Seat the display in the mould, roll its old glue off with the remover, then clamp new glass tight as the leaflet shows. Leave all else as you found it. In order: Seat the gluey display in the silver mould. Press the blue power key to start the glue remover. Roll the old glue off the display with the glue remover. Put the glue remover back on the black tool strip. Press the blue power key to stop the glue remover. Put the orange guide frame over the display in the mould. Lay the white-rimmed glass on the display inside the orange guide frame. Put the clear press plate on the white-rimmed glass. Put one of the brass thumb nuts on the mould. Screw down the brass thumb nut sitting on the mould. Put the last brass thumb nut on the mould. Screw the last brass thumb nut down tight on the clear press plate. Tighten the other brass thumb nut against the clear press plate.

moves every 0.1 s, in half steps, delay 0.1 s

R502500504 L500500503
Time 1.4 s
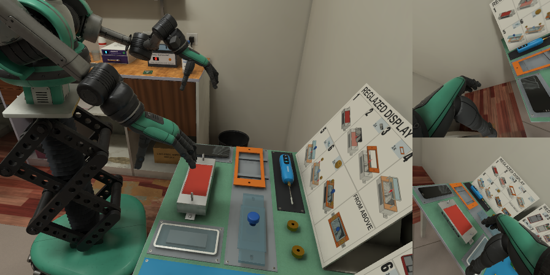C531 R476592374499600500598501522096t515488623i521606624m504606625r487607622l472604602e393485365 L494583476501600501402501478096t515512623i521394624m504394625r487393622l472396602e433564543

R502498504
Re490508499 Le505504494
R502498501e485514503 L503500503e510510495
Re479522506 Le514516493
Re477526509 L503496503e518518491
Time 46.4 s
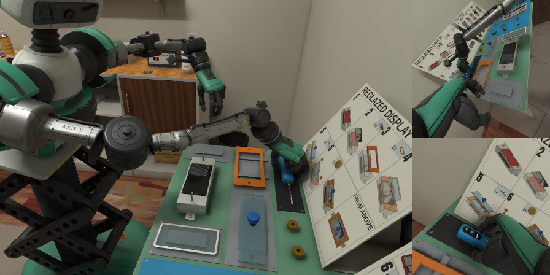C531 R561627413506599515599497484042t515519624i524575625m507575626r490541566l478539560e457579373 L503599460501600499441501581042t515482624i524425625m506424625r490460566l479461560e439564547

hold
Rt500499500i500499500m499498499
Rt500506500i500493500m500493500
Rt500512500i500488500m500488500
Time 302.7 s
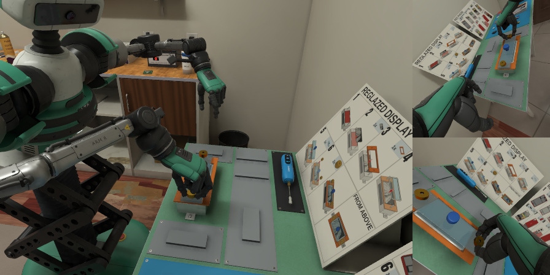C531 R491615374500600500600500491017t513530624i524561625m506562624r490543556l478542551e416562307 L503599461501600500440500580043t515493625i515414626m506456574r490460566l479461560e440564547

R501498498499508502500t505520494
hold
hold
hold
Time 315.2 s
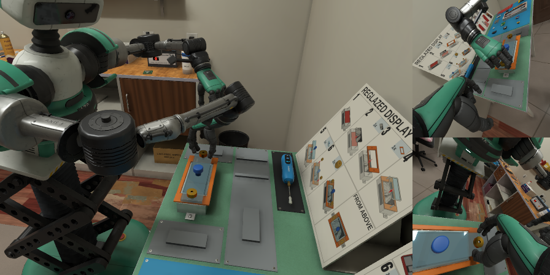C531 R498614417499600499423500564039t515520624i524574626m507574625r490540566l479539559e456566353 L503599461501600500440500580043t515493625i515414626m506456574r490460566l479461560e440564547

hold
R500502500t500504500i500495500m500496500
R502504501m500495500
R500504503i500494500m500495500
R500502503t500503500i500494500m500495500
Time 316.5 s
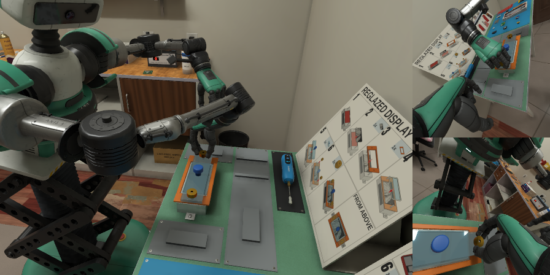C531 R498615418499600499423500564020t515528624i524563626m507564625r490540566l479539559e457566353 L503599461501600500440500580043t515493625i515414626m506456574r490460566l479461560e440564547

Rt502520493i497487495m499488495l501500497
Rr500500497
Rt502517495i498488497m500490497r500500497l501501498
R500500500500502497500t502519494i498487496m500489496l500500498
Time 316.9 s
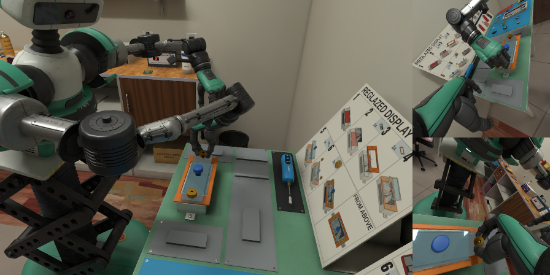C531 R498615418499600499423500564017t515530624i524561626m506562625r490540562l479540556e456566353 L503599461501600500440500580043t515493625i515414626m506456574r490460566l479461560e440564547

Rr500500497l500500498
Rl500500498
Rt502517495i498490496m500491496r500501497l500501498
R501500498500512500500t502514496i498491497m500492497l500501498
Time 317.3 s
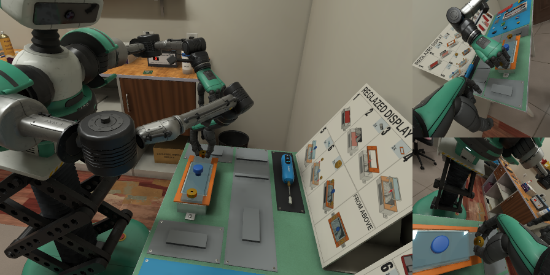C531 R498615418500600499423501564016t515529624i525560626m506561625r490540559l479540553e456566353 L503599461501600500440500580043t515493625i515414626m506456574r490460566l479461560e440564547

R501500498500536500500t502517495i497490496l500501498
R501500498500554500500t502519494i497488496m500490496r499501499e481498448
R501500498500562500500t502520494l500501499
R501500498500564500500r500501499
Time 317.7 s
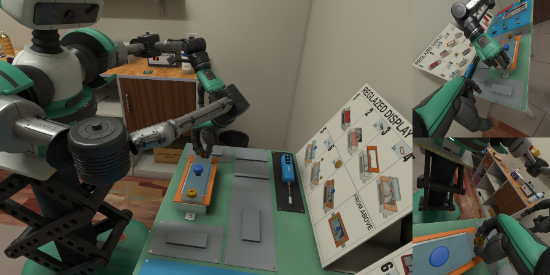C531 R498615418500600499446501584017t514529624i524560626m506562625r490541557l478541551e453566344 L503599461501600500440500580043t515493625i515414626m506456574r490460566l479461560e440564547

R501500498501564498500r500501499
R503500497501564498500e470490449
R503500497501564498500
R503500497501564498500
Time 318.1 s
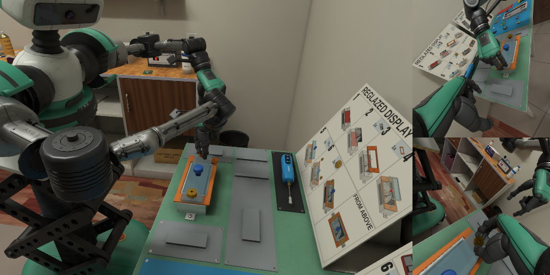C531 R498615418500600499487501599017t514530624i525561626m507562626r490542556l478542551e448565334 L503599461501600500440501580043t515493625i515414626m506456574r490460566l479461560e440564547

R501500498501564498500
R503500497500562500500e477474468
R503500497500562500500
R503500497498564499500
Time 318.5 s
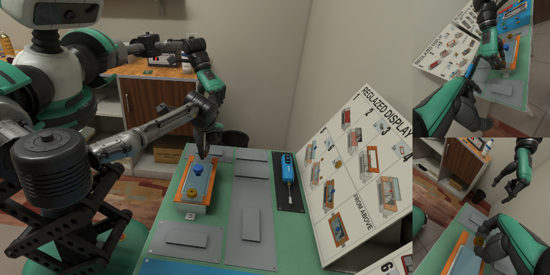C531 R498615418499600499530501595017t515530624i525561626m507562625r490542556l478542551e443561328 L503599461501600500440500580043t515493625i515414626m506456574r490460566l479461560e440564547

R500500497500564497500
R500500497501564498500
R501500496500564500500t503520493i497487495r500501499
R501500496500564500500
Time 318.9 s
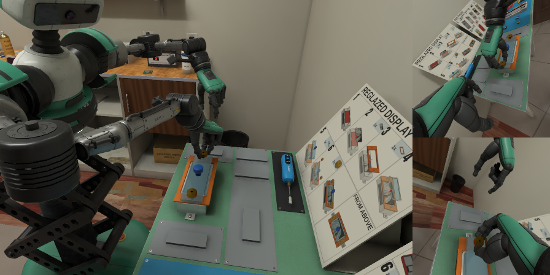C531 R498615418499600500567501574017t515530624i525561626m507562626r490542556l478542551e442556326 L503599461501600500440500580043t515493625i515414626m506456574r490460566l479461560e440564547

R500500497498562499500e510482513
R500500497498562499500
R501500498498564499500
R500500497500564500500
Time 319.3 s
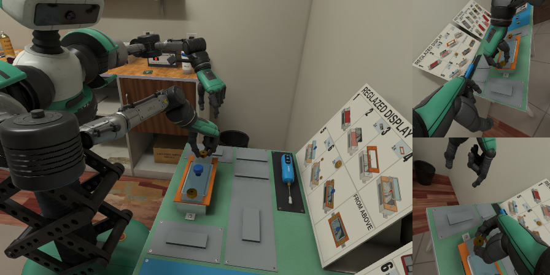C531 R498615418500600499592501539017t515530624i525561626m507562625r490543556l478542551e444554330 L503599461501600500440500580043t515493625i515414626m506456574r490460566l479461560e440564547

R500500497500562500500
R500500497500562500500t503518495i497488496m499491496e526492540
R498500499498564499500t503520493i497487495m499490495
R498500499498550499500t502514496i497490497m500493497
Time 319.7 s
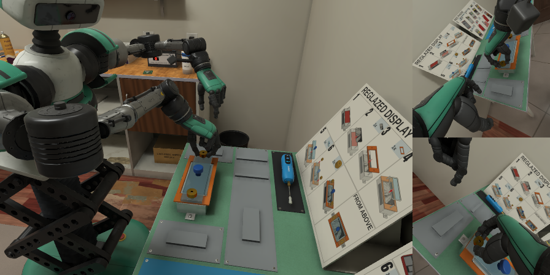C531 R498615418500600500600500496017t516530624i525561626m506561625r490543556l478542551e449553337 L503599461501600500440500580043t515493625i515414626m506456574r490460566l479461560e440564547

R498500499500526500500t502516495i497489496m500492497
Rt502514496i498490497m500493497
Rt502516495i498489496m499492497
Rt502518494i498488496m499491496
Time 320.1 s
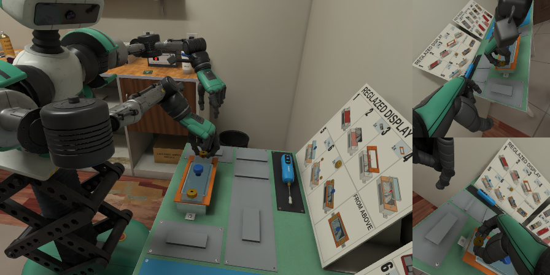C531 R498615418500600500599500485017t516529624i525561626m506561625r490543556l478542551e451553340 L503599461501600500440500580043t515493625i515414626m506456574r490460566l479461560e440564547

Rt502515496i498490497m500493497
Rt501505499i499497499m500498499
Rt500499500i500501500m501501500
Rt500499500i500502500m500501500
Rt500498500i500502500m500502500
Rt500498500i499502500m500502500
Rt500494500i500506500m500506500r500499501l500499501
Rt500491500i500513499m500510500r500499502
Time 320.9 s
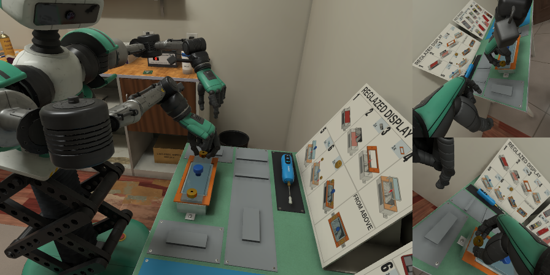C531 R498615417500600499599500485023t516526624i525565626m506565626r490543556l478542551e451553340 L503599461501600500440500580043t515493625i515414626m506456574r490460566l479461560e440564547

Rt500494500i499510499r500499505l501498505
Ri499505499r500499504l501499503
R500498500i499500500r500499507l501499506
hold
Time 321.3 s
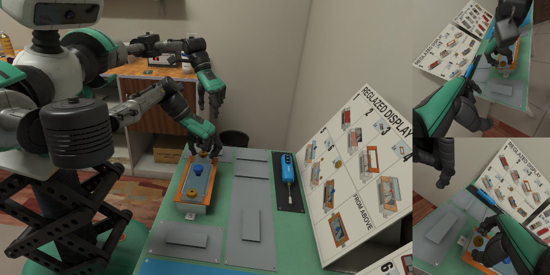C531 R498615418500600499599500485040t515519624i524575625m506574626r490541560l479540555e451553340 L503599461501600500440500580043t515493625i515414626m506456574r490460566l479461560e440564547

Ri500499500r500499504l500499504
Rr500500502l500500502
Rr500500501
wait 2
R500488500
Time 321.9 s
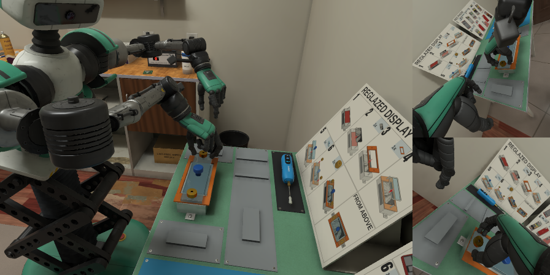C531 R498615418500600500599500485040t516519624i524574625m506574626r490540566l479539560e451553340 L503599461501600500440500580043t515493625i515414626m506456574r490460566l479461560e440564547

R499478502
R500474503
R499478502499496502500
R500486500499468502500e485490477
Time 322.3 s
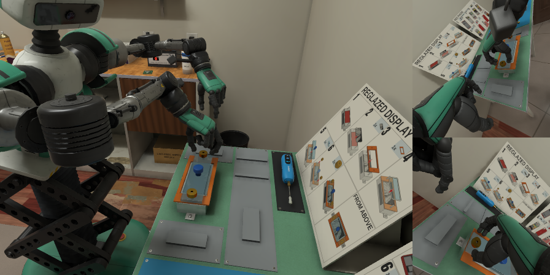C531 R498611418500600499599500486040t516519624i524574625m506574626r490540566l479539560e451552340 L503599461501600500440500580043t515493625i515414626m506456574r490460566l479461560e440564547

R501494498500436500500e471496454
R500498497500418500500
R500498497500414500500
R500500500502412501500
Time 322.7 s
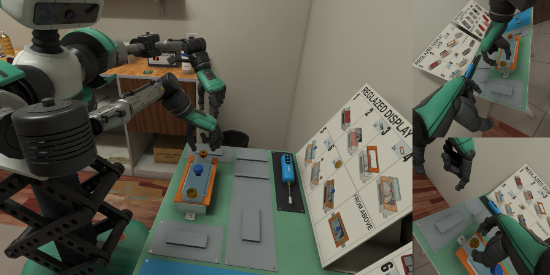C531 R498610418499600498594501535040t516519624i524574625m506574626r490540566l479539560e445552330 L503599461501600500440500580043t515493625i515414626m506456574r490460566l479461560e440564547

R500500500502412501500
R500500500502414501500
R501500498500414500500e497518495
R503498500500414500500
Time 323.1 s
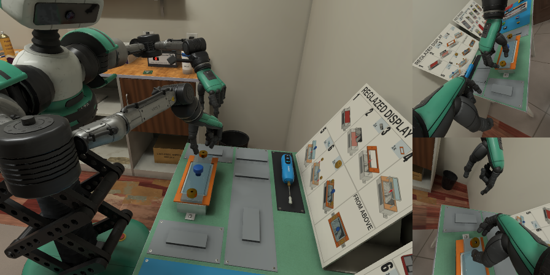C531 R498610418499600498558502582040t516519624i524574625m506574626r490540566l479539560e442556326 L503599461501600500440500580043t515493625i515414626m506456574r490460566l479461560e440564547

R500500500502414501500
R499500502502414501500
R500500500502412501500
R499500502500412500500e537520552
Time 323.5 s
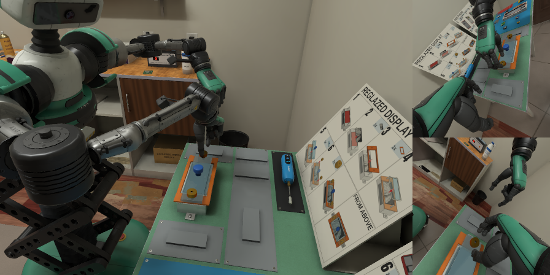C531 R498610418499600499502501600040t516519624i524574625m506574626r490540566l479539560e446563332 L503599461501600500440500580043t515493625i515414626m506456574r490460566l479461560e440564547

R499500502500412500500
R499498502500414500500
R500498500500420500500
R500500500500446500500
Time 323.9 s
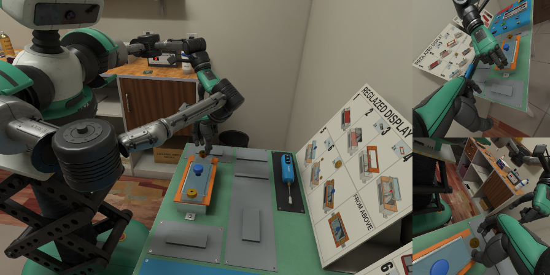C531 R498610418500600500446500584040t516519624i524574625m506574626r490540566l479539560e453565344 L503599461501600500440500580043t515493625i515414626m506456574r490460566l479461560e440564547

R500502500
R498508499e502494504
R500514497
R501514498
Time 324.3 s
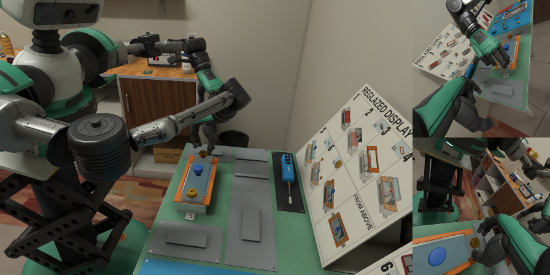C531 R498611418500600500438500578040t516519624i524574625m506574626r490540566l479539560e454565347 L503599461501600500440500580043t515493625i515414626m506456574r490460566l479461560e440564547

R500516500
R500510500
hold
hold
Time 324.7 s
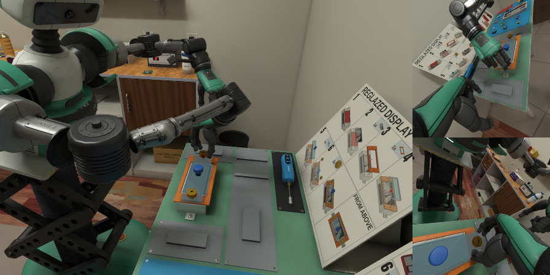C531 R498613418500600499438500578040t516519624i524574625m506574626r490540566l479539560e454566347 L503599461501600500440500580043t515493625i515414626m506456574r490460566l479461560e440564547

hold
R499504502t499505500i500496500m500494500
R499508502
R497510500500498500500i500496500m500494499
R498508499t500504500i500496500m500494499
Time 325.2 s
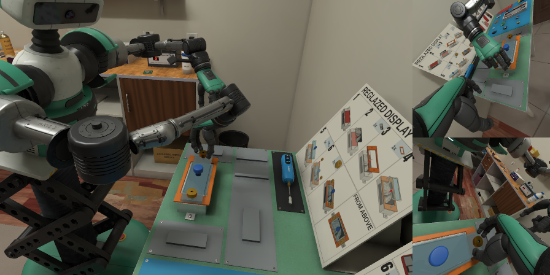C531 R498615418500600499438500578031t515524624i524570625m506568625r490540566l479539560e454566347 L503599461501600500440500580043t515493625i515414626m506456574r490460566l479461560e440564547

Ri500496500m500495500
Rt500504500i500496500m500496500
Rt500504500i500496500m500499500
Rt500504500i500496500m500501500
Rt500499500i500496500
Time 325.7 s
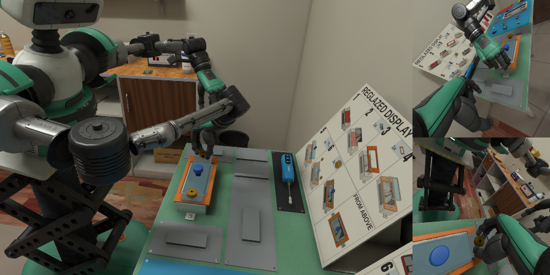C531 R498615418500600499437500578021t515528624i524564625m506565625r490540566l479539560e454567347 L503599461501600500440500580043t515493625i515414626m506456574r490460566l479461560e440564547

Rt500501500i499500500m500499500
Rt501508498i499497499m500496499r500500499l500500499
Rt501513497i499495498m500494498r500500497l501500497
Rt501509498
Rt501510497r500500497l501500497
Rt501512496i499494498m499494497r500500497l500500497
Rt501514496
Ri499493498m500493497r500500497l500500498
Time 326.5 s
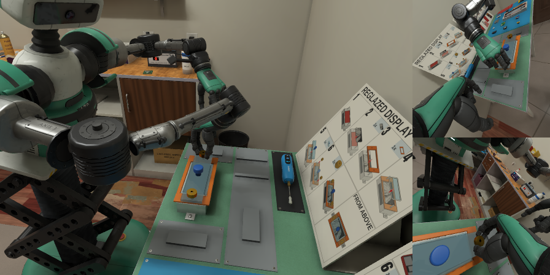C531 R498616418500600499437500578018t515530624i524563625m506563624r490540561l479539555e454567347 L503599461501600500440500580043t515493625i515414626m506456574r490460566l479461560e440564547

R499498502500514500500t501514496m500494498l500501498
R499498502500536500500r500501497l500501498
R500498500500554500500
R500498500500562500500t502515496i498493498m500494498l500501498e474492447
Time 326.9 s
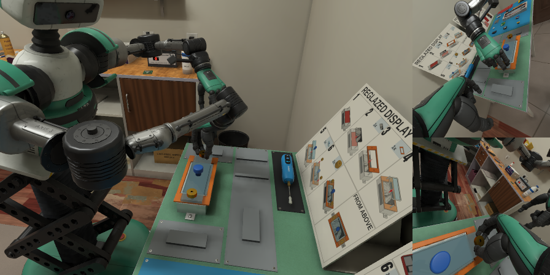C531 R498616418499600499455501589017t513530624i524563625m506563624r491541558l479540553e452567342 L503599461501600500440500580043t515493625i515414626m506456574r490460566l479461560e440564547

R500498500500564500500t503515496r499501498
R500498500501564498500t504515496i498492498l500501499
R500498500501562498500r499501499
R500498500501562498500t504514496i499493498m500494498r500502499
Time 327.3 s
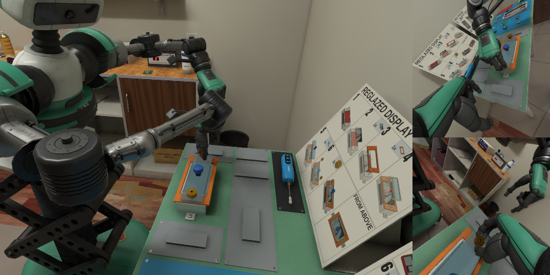C531 R498615418499600499497501600018t513530624i524563625m506563625r490542556l478541551e446565332 L503599461501600500440500580043t515493625i515414626m506456574r490460566l479461560e440564547

R500500500500562500500e477472468
R500500500500564500500
R500498500500564500500
R500498500500564500500
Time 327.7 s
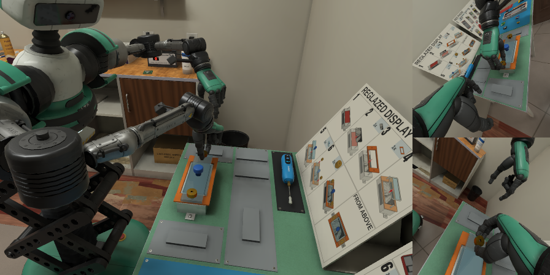C531 R498616418499600499539501592018t513530624i524563625m506563625r490543556l478542551e442560327 L503599461501600500440500580043t515493625i515414626m506456574r490460566l479461560e440564547

R500498500500562500500
R500498500500564500500t506514496
R500500500500564500500t507515496i498492498
R500500500500564500500t508517495i498491497m499492497
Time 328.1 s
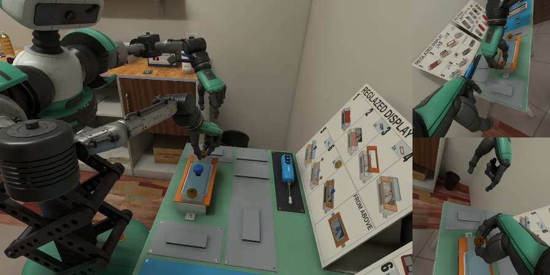C531 R498616418499600499574501567017t512531624i524562625m506563625r490543556l478542551e442556326 L503599461501600500440500580043t515493625i515414626m506456574r490460566l479461560e440564547

R500498500500564500500t508519494i498490497m499491497e514488520
R500498500498564499500t510520493m499491496
R499498502498556499500
R500498503500540500500t513519494i497489496
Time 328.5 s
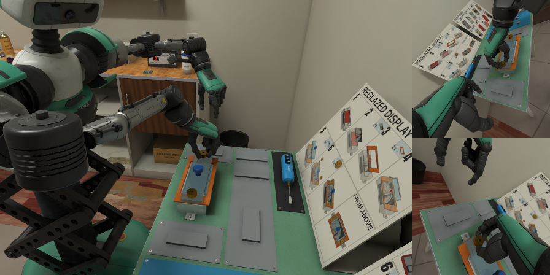C531 R498616417500600499595501531015t509532623i525562625m505561624r490543556l478542551e445554330 L503599461501600500440500580043t515493625i515414626m506456574r490460566l479461560e440564547

R500500500500490500500
Rt515520493
hold
Rt508520493m501494498
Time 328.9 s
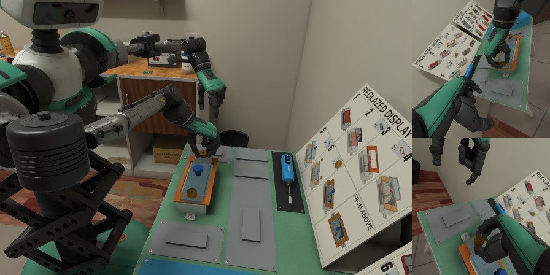C531 R498616417500600499593500536016t516531624i525563625m506561624r490543556l478542551e444555330 L503599461501600500440500580043t515493625i515414626m506456574r490460566l479461560e440564547

hold
Rt504514496i498492497m500495498
Rt501504499i499498499m499498499
Rt500499500i500501500m499500500
Rt500499500i500501500m500501500
Rt501499500i500502500m500502500
Rt501498500i500502500m500503500
Rt501494500i500506500m500507500r500499502l500499501
Rt500490500i499509500m501509500r500498504l500499503
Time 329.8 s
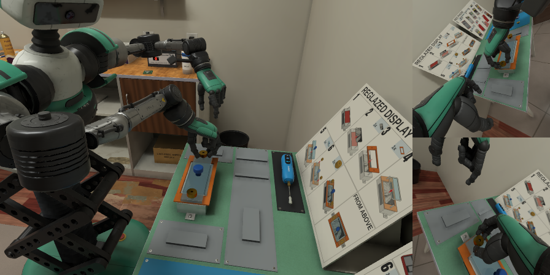C531 R498616417500600499593501536023t516528624i525566625m505564624r490543556l478541551e444555330 L503599461501600500440500580043t515493625i515414626m506456574r490460566l479461560e440564547

Rt500490500i499507500m501508501r500496505
Rt499492500r500498506l501498506
Rt500498500r500500504l501500503
Rt500501500r500501503l500500503
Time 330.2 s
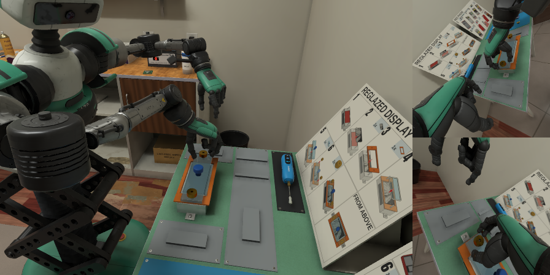C531 R498616417500600499593501535042t515517624i524574625m506573625r490540562l478539556e444555330 L503599461501600500440500580043t515493625i515414626m506456574r490460566l479461560e440564547

Rt500503500m501501500r500500502l500500502
Rr500500502l500500502
Rm501501500r500500502
Rm500501500l501500501
hold
R500498500t500499500i500501500
R500490500t500493500i500506500m500506500
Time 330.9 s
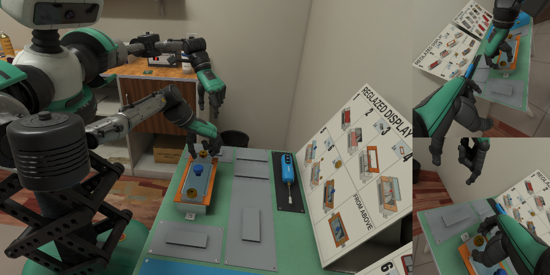C531 R498616417500600499593501536040t515520624i524574625m507574625r490540566l479540559e444555330 L503599461501600500440500580043t515493625i515414626m506456574r490460566l479461560e440564547

R500476500t500488500i500512500m500512500
R497456497t500484500i500516500m500516500e494474498
R494440492t500486500i500514500m500514500
R486432470
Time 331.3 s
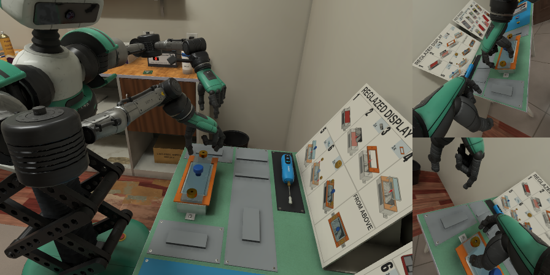C531 R497608417500600499594500535072t515504624i524591625m507590625r490540566l479540559e443551329 L503599461501600500440500580043t515493625i515414626m506456574r490460566l479461560e440564547

R475438442500498500500
R467454415
R461472401500496500500
R459484397e403508429
